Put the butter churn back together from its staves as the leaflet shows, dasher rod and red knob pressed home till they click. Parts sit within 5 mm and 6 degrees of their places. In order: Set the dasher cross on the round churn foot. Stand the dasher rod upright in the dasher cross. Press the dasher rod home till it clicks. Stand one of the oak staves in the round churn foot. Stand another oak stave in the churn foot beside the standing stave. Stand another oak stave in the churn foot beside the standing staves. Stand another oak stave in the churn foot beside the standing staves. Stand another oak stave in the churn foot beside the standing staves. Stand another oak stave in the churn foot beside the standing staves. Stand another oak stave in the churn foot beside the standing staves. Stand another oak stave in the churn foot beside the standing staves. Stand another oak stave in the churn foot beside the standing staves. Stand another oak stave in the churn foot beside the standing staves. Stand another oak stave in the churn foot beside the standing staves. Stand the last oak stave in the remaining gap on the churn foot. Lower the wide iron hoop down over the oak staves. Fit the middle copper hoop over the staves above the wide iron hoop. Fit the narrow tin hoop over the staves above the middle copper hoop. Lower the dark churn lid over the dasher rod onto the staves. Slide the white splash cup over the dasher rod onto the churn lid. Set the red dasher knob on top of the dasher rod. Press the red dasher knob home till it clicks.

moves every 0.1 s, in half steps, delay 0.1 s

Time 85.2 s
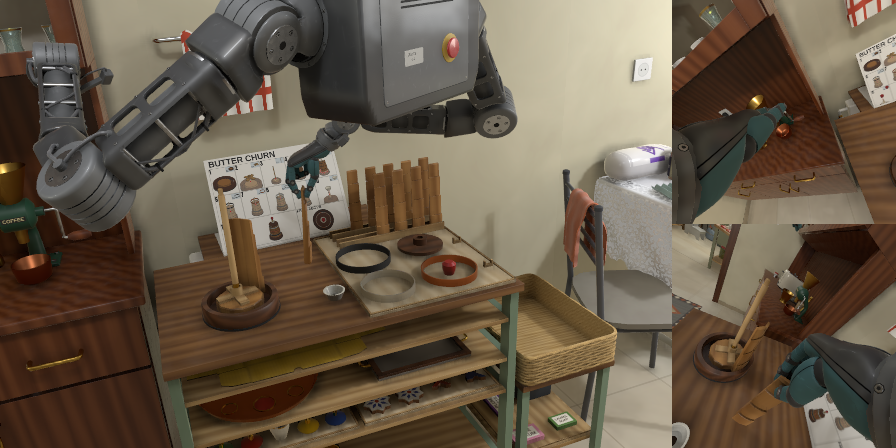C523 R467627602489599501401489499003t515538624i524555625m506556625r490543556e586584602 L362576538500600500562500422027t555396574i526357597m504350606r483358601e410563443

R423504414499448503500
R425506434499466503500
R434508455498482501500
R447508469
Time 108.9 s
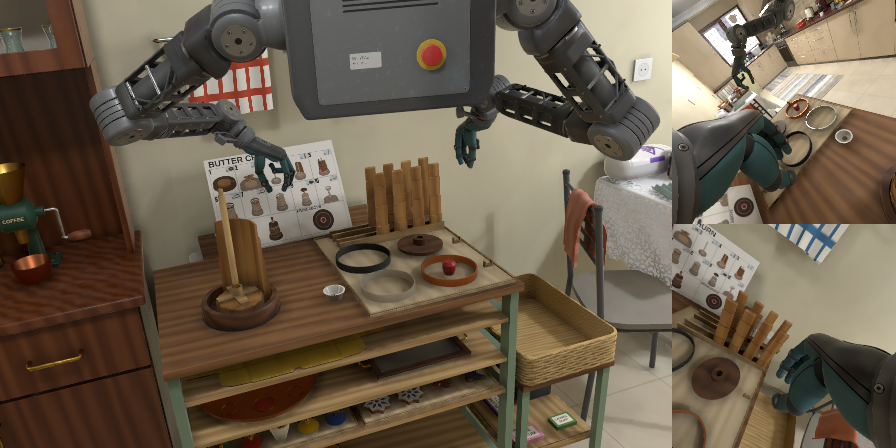C523 R578622631500600500477500597024t515528624i524566625m506566626r490541566e633581531 L454625616507600499400507496023t515473624i524434625m506434625r490460566e389558541

L584502557502432499500
L579500551502438499500
L575500546502442499500
L572500545503444501500
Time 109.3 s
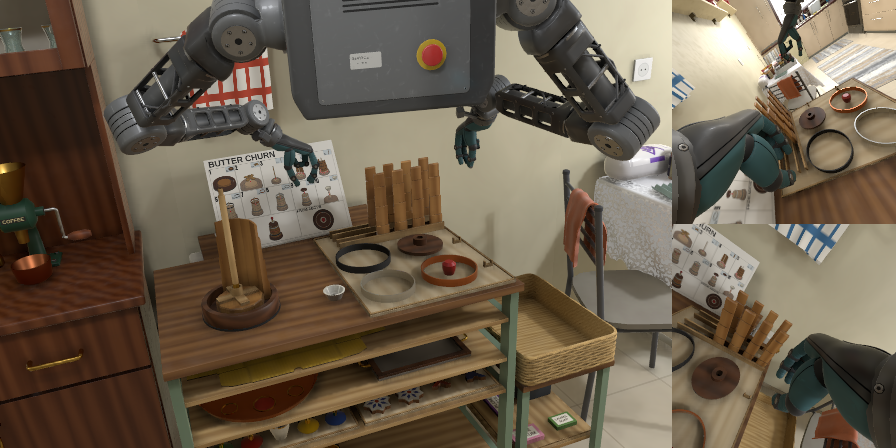C523 R578622631500600500477500597024t515528624i524566625m506566626r490541566e633581531 L470625627507600502413507452023t515473624i524434625m506434625r490460566e394563544

L575502546503444501500
L583500551503440501500
L588500555501434502500
L594502559501428502500
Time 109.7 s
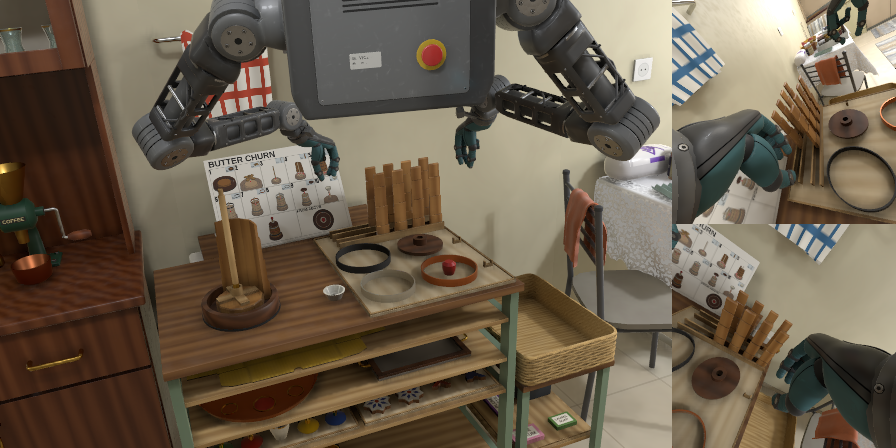C523 R578623631500600500477500597024t515528624i524566625m506566626r490541566e633581531 L485625637505600505440507421023t515473624i524434625m506434625r490460566e405573549

L597502562503424501500
L598500564503422503500
L595498563502424504500
L590498561502428504500
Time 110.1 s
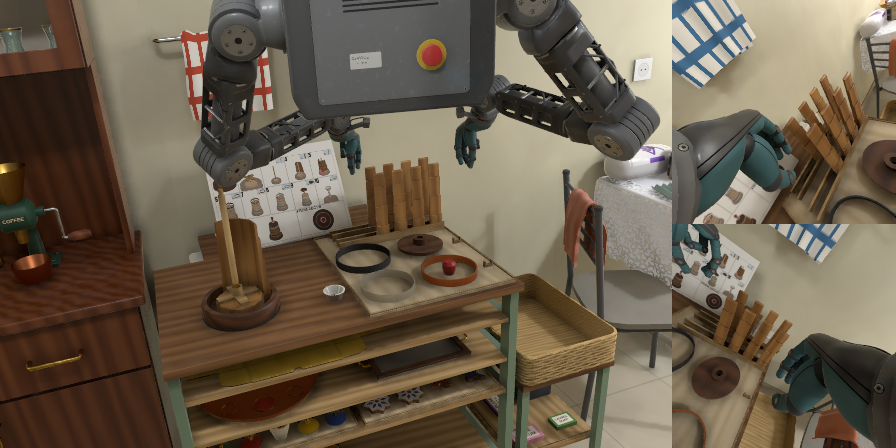C523 R578622631500600500477500597024t515528624i524566625m506566626r490541566e633581531 L504626650502600507488507401023t515473624i524434625m506434625r490460566e433587556

L579498551502438504500
L561498539502452504500e604474544
L537498525502470504500e560472537
L516500512503486501500e524482520
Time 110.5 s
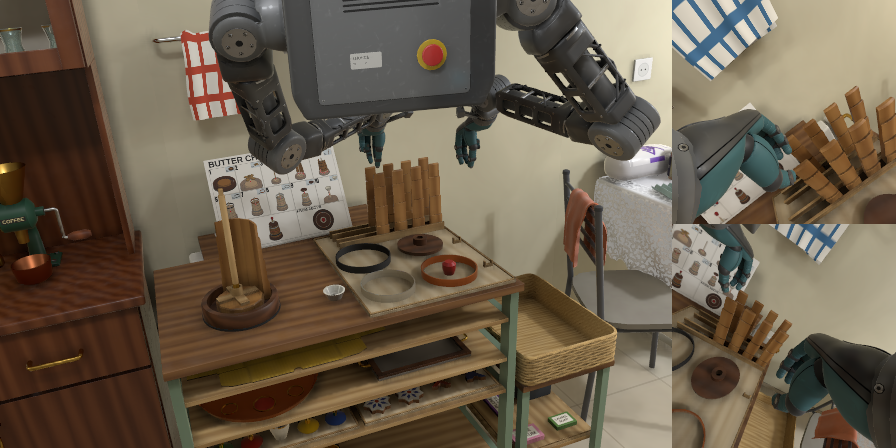C523 R579622631500600500477500597024t515528624i524566625m506566626r490541566e633581531 L518625660498600507528507404023t515473624i524434625m506434625r490460566e461586565

Le507494506
hold
hold
hold
L496522502500494500500e499496507
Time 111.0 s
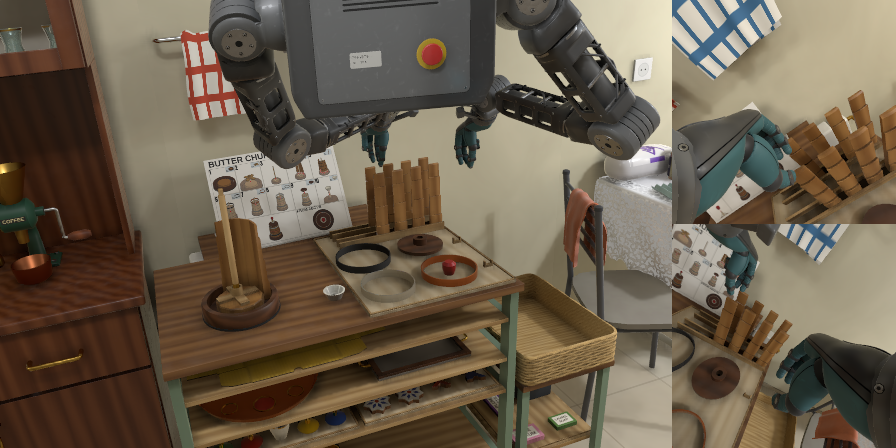C523 R578623631500600500477500597024t515528624i524566625m506566626r490541566e633581531 L520625660498600508531508405023t515473624i524434625m506434625r490460566e464584568

L495546504500490500500e497490514
L493558505e497488519
L497552503500496500500e496488517
L498544501e499492512
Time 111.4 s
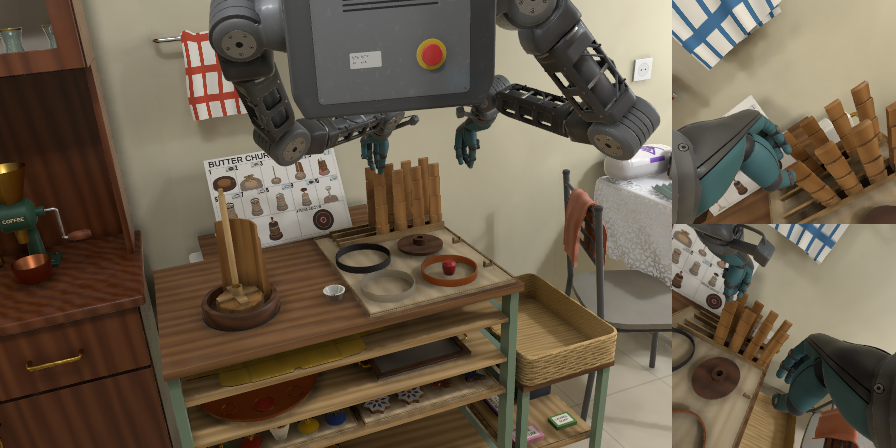C523 R578622631500600500477500597024t515528624i524566625m506566626r490541566e633581531 L519633661498600508535508407023t515473624i524434625m506434625r490460566e464582570

L498532501e500494509
L500518500500500500500e500496504
hold
hold
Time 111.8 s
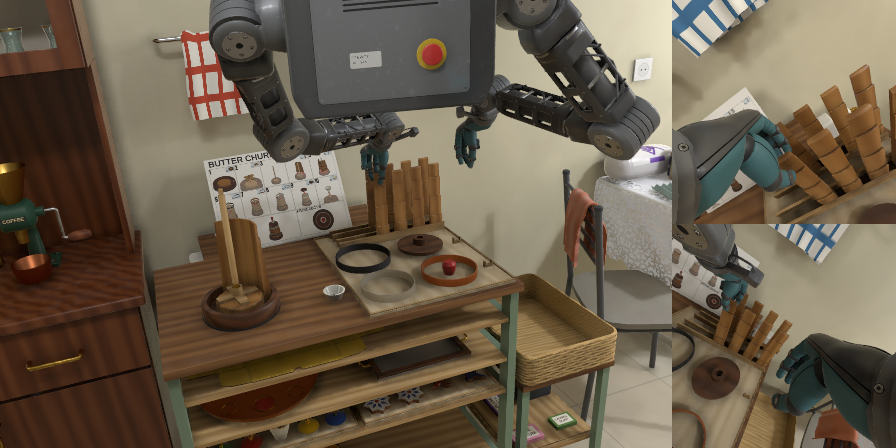C523 R578622631500600500477500597024t515528624i524566625m506566626r490541566e633581531 L519640661497600507536508407023t515473624i524434625m506434625r490460566e463581572

hold
hold
Lt500496500i500505500m500504500
hold
Lt500496500i500505500m500504500
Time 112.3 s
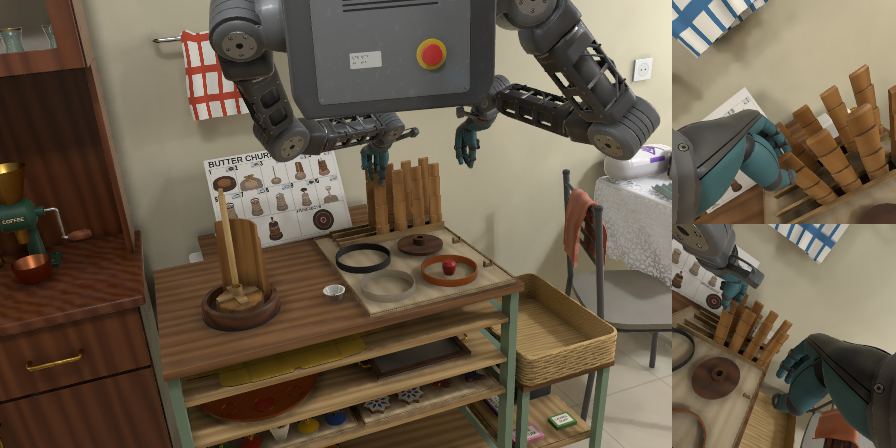C523 R578622631500600500477500597024t515528624i524566625m506566626r490541566e633581531 L519640661497600507536508407019t515471624i524437626m506436625r490460566e463580572

Lt500496500i500505500m500504500
Li500505500m500504500
Lt500496500i500506500m500504500
Lt500496500i500506499m500504500
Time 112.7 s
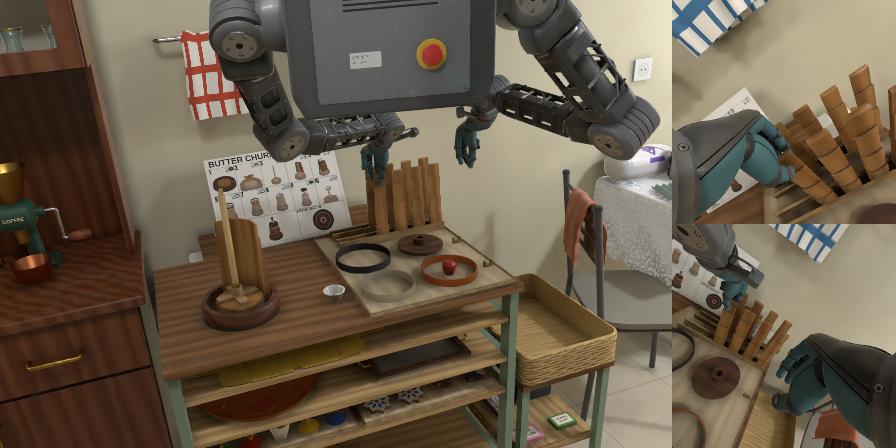C523 R578622631500600500477500597024t515528624i524566625m506566626r490541566e633581531 L519640661497600507536508407009t515466624i524443626m506441625r490460566e463581572

Lt500496500i500506499m500504500
Lt500501500i500501500m500504501
Lt500498500i499501500m500499500
Lt501490497i498504498m500502498r500500499
Lt502483494i498507497m499505496r500500497
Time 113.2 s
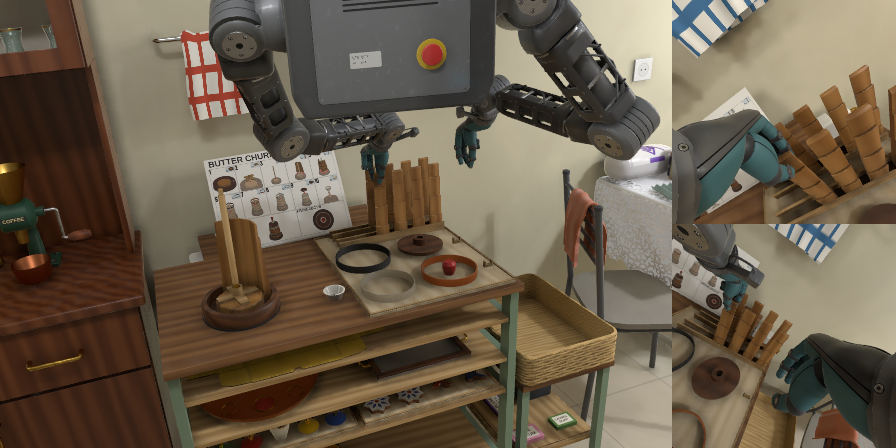C523 R578622631500600500477500597024t515528624i524566625m506566626r490541566e633581531 L519640661497600507536508407006t515466625i524446626m506445626r490460566e463580572

Lt502480493i498510496m499508496
Lr500500497
L500486500r500500497
L500462500t502483493m500508496
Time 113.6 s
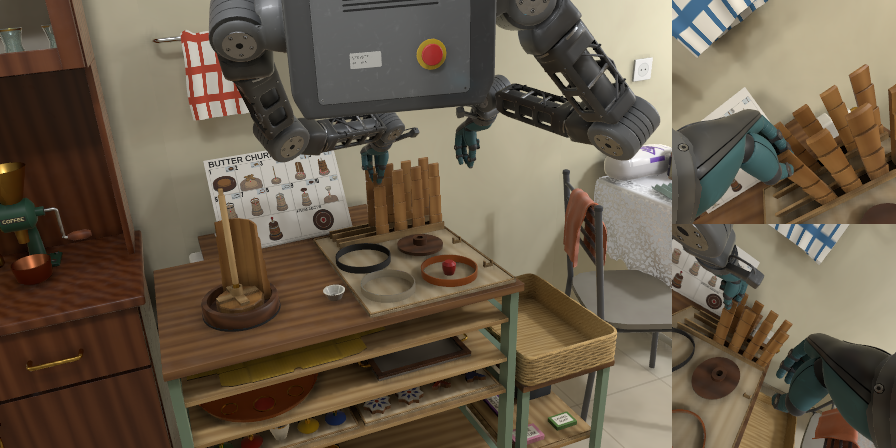C523 R578622631500600500477500597024t515528624i524566625m506566626r490541566e633581531 L519640661497600507536508407002t514463624i524446626m506444625r490460563e463581572

L491442500500504500500r500500497
L473436499500510500500
L443450494500522500500r500499497
L411472491500536500500
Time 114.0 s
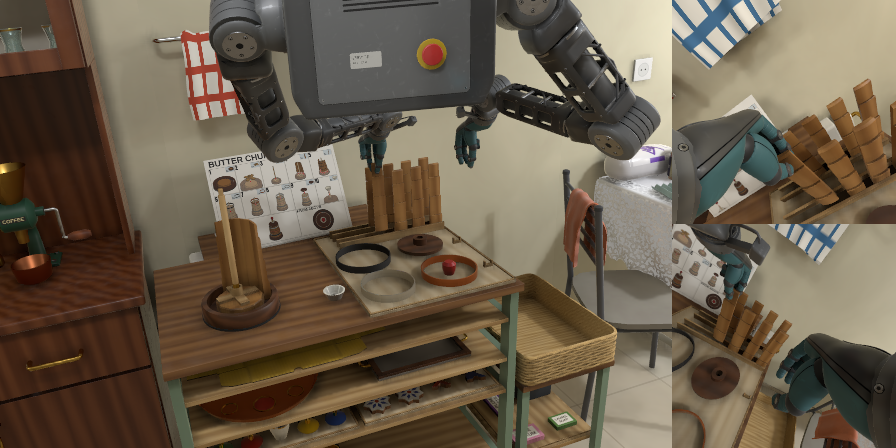C523 R578622631500600500477500597024t515528624i524566625m506566626r490541566e633581531 L517630661498600508533508406002t514463624i524447625m507445625r490460559e458581572

L384490485500548500500e352498467
L370496483500554500500t503482494r500499499e340480459
L364496483500556500500e344464453
L362498484502556499500e354448450
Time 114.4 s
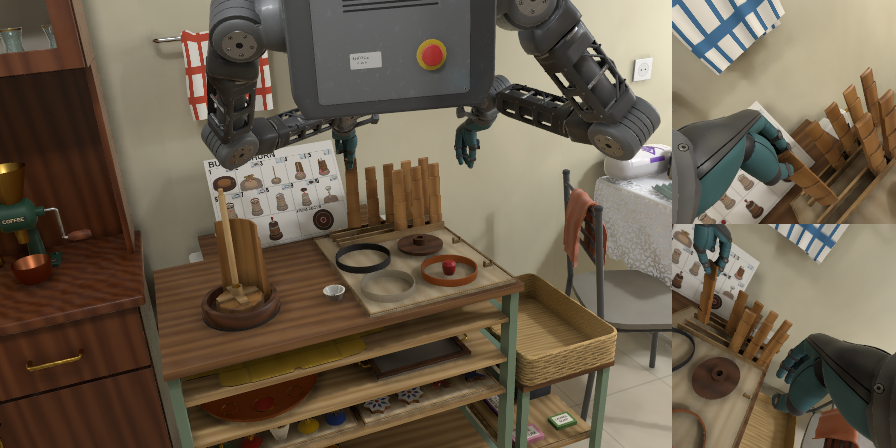C523 R578623631500600500477500597024t515528624i524566625m506566626r490541566e633581531 L499626659499600509508509401002t514463624i524447625m507445625r490459557e431580566

L361502482501556497500r500499499
L362502484499556498500
L371500484499552498500
L385498483501546497500
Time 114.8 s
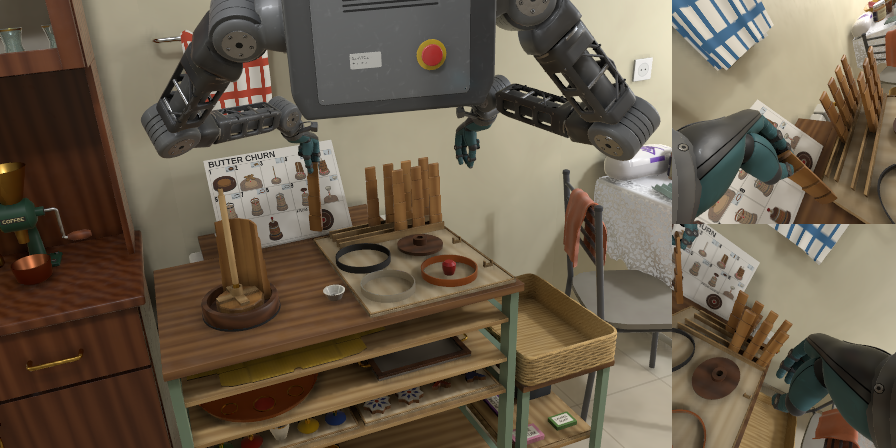C523 R578622631499600500477500597024t515528624i524566625m506566626r490541566e633581531 L469626655502600509464509407002t515463624i524446626m507445625r490457556e404568557

L401500478502542499500
L412500473502538499500
L418502466500538500500
L420502457500540500500
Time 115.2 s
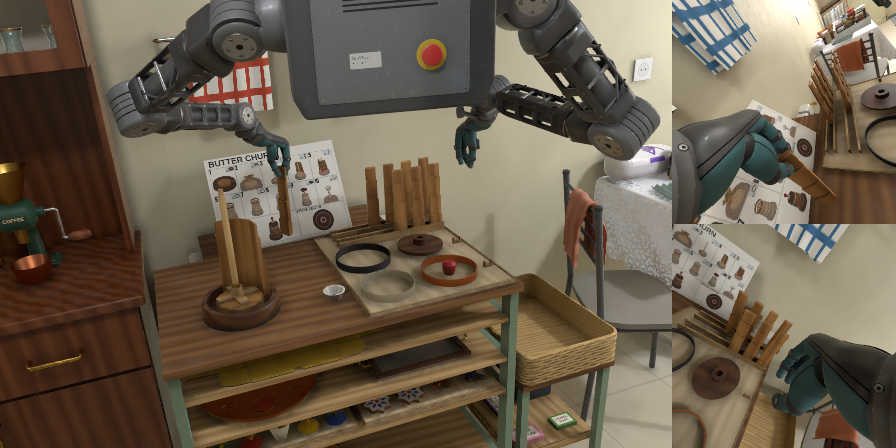C523 R578622631500600500477500597024t515528624i524566625m506566626r490541566e633581531 L449626650505600508437510423002t515463624i524446626m507445625r490457556e392556552

L419502439500546500500
L417502421499552498500
L417502405499556498500
L423500394499558498500
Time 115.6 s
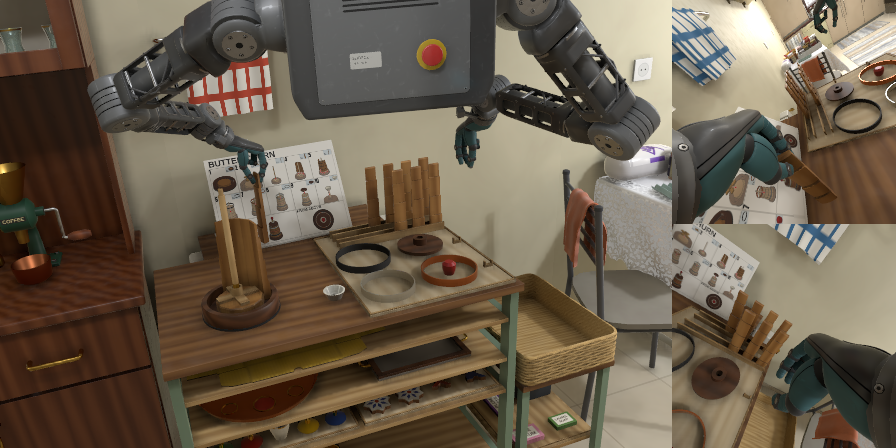C523 R578622631500600500477500597024t515528624i524566625m506566626r490541566e633581531 L432626639508600506416510446002t515463624i524446626m507445625r490457556e387552544

L426502386500558500500
L429502383500558500500
L429504383499558498500
L429502383499558498500
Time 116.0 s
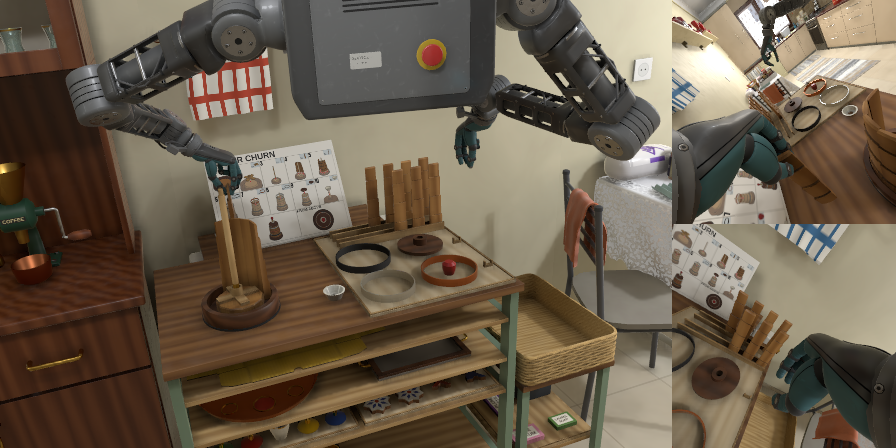C523 R578622631500600500477500597024t515528624i524566625m506566626r490541566e633581531 L419626620510599504403511478002t515463624i524446626m507445625r490457556e381545534

L432502384497558499500
L436502388498556501500
L457506401498546501500
L487508416498536501500
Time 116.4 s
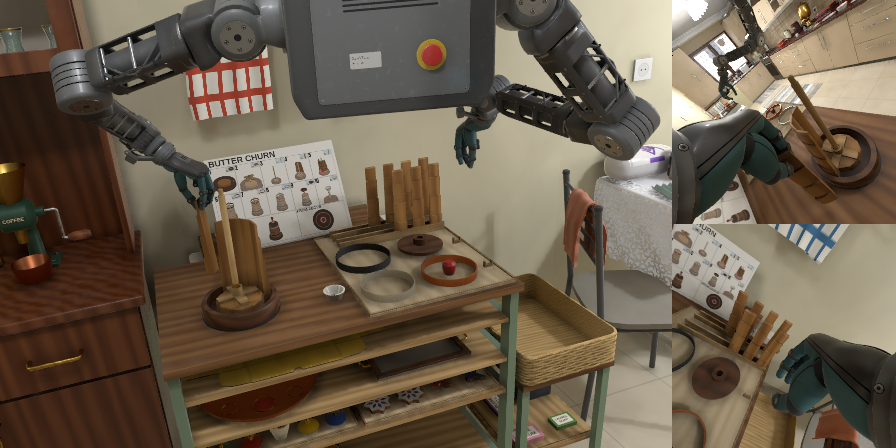C523 R578622631500600500477500597024t515528624i524566625m506566626r490541566e633581531 L403627594512599499403512522002t515463624i524446626m507445625r490457556e378538527

L519510435498522501500
L538512457498512501500
L537508475
hold
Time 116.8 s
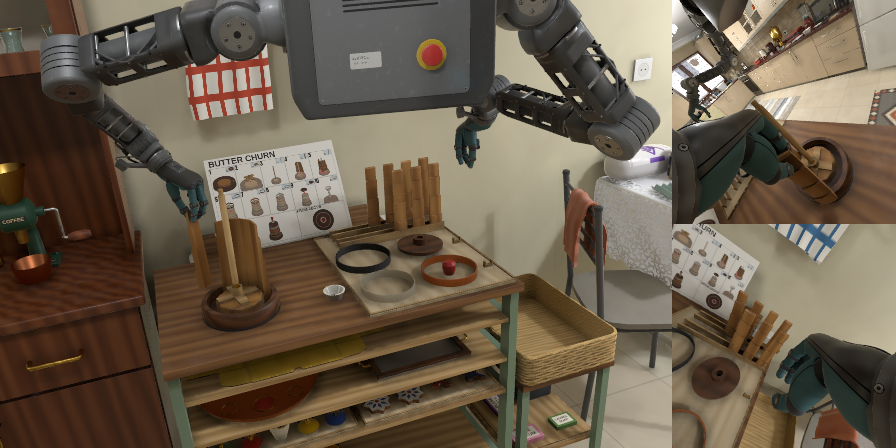C523 R578622631500600500477500597024t515528624i524566625m506566626r490541566e633581531 L404628580511599497409512539002t515463624i524446626m507445625r490457556e377532524

hold
hold
L502500499
hold
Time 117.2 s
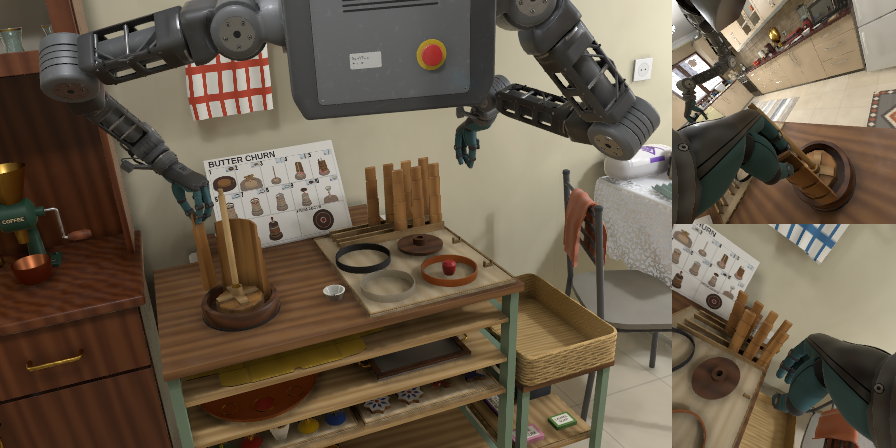C523 R578622631500600500477500597024t515528624i524566625m506566626r490541566e633581531 L407629579511599497409512539002t515463624i524446626m507445625r490457556e377531523

hold
hold
L500500500
L505502502498498501500
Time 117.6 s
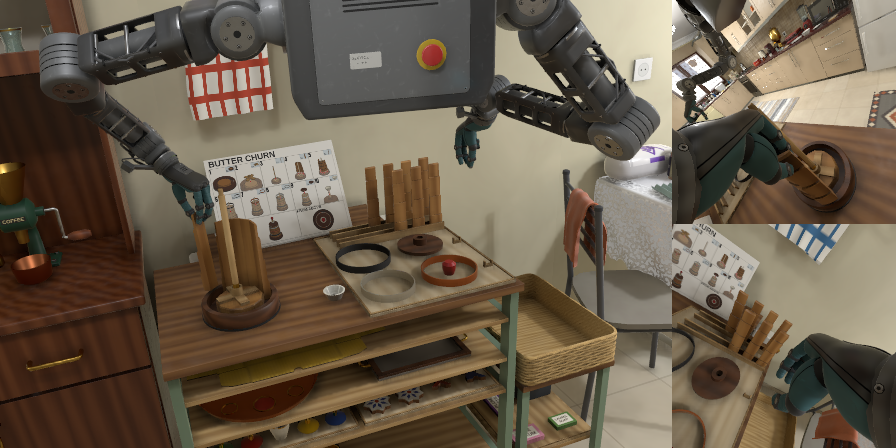C523 R578622631500600500477500597024t515528624i524566625m506566626r490541566e633581531 L407629579511599496409512539002t515463624i524446626m507445625r490457556e377531523

L510504502499498503500
L513504501499498503500
L511504500
L511504500
